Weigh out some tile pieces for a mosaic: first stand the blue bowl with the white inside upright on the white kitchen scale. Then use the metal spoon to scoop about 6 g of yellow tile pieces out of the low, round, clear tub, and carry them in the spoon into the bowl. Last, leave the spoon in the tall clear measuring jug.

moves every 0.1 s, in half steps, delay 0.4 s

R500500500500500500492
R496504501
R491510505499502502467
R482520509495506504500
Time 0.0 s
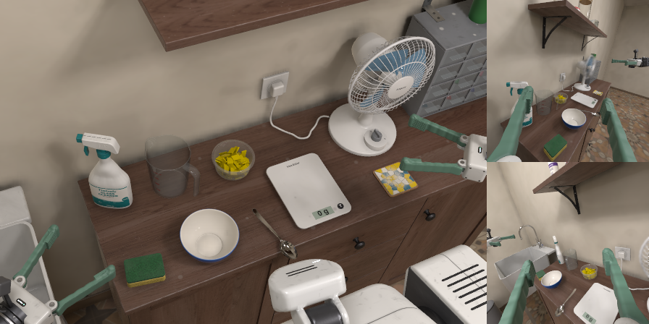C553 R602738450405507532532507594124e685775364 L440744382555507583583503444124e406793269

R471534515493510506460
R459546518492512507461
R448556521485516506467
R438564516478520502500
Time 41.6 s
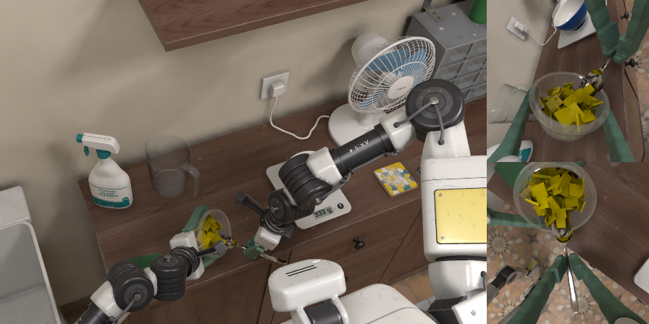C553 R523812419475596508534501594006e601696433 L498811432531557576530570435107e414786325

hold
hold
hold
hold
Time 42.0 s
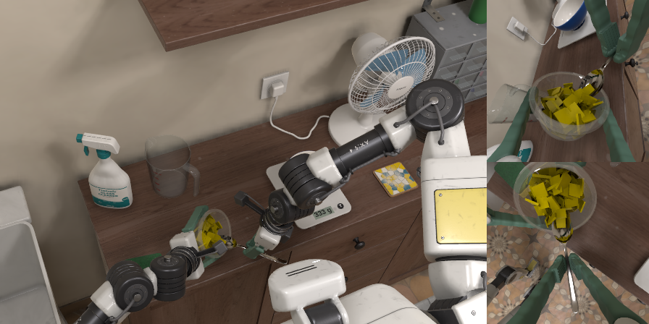C553 R523812419475596508534501594006e601696433 L498811432531557576530570435107e414786325

hold
hold
hold
hold
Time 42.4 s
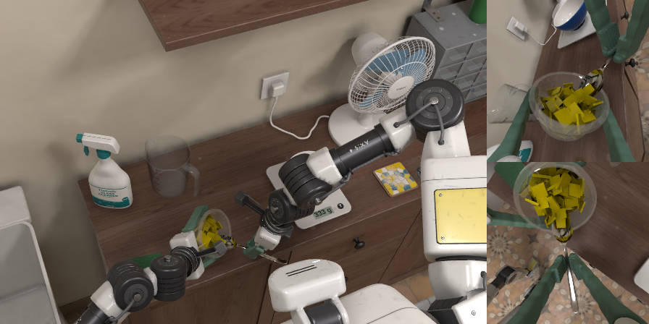C553 R523812419475596508534501594006e601696433 L498811432531557576530570435107e414786325

hold
hold
hold
hold
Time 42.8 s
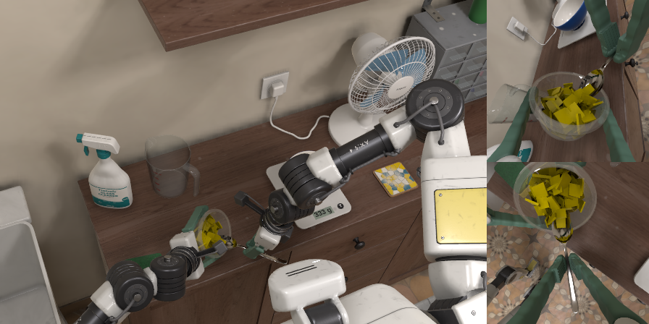C553 R523812419475596508534501594006e601696433 L498811432531557576530570435107e414786325

hold
hold
hold
R500500500502500499500 L500500500501502498500
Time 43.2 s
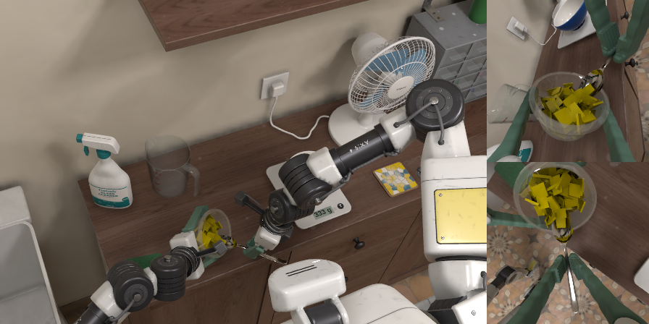C553 R523812419475596508534501594006e601696433 L498811432531557576530570435107e414786325

L498500501501502496500
R502498499 L496500499498500492500
R502496499 L496500499495500489500
R502496501 L494502502495500489500
R501494502 L492502502497500488500
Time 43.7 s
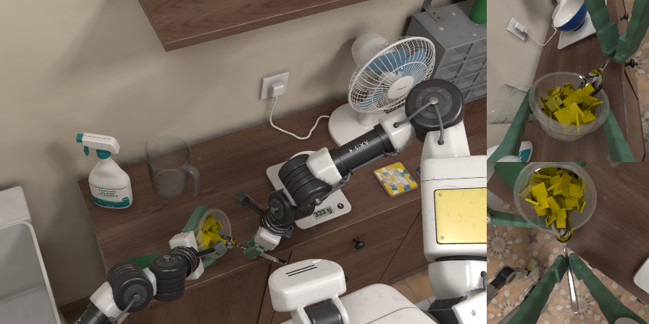C553 R523812419475596509534500594006e601696433 L498812432532556576530570435107e414786325

R500494500501500502500 L494502502496500487500
R500494500503500503500 L494500502496500485500
R502494501504500505500 L494500502494500485500
R501492502502500508500 L494502502494500485500
